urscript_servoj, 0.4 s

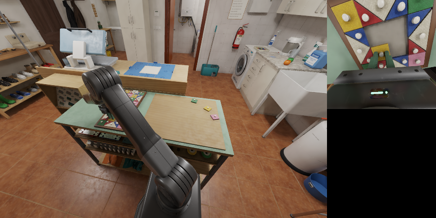R joints -60 59 58 0 63 69, 435 528 29, 0 0 -100, -15 -99 0, 20. Torso joints 478. Base. Head 11 42. Camera -87 19 666, 73 14 -67, 20 -98 0
servoj([-1.0539, 1.0344, 1.0039, -0.0018, 1.1030, 1.2062])
rq_move(208)
set_torso([0.478])
set_base([0.000, 0.000, 0.0000])
set_head([0.1975, 0.7316])

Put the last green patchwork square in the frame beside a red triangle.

servoj([-1.0536, 1.0151, 1.0048, -0.0045, 1.1218, 1.2066])
rq_move(190)
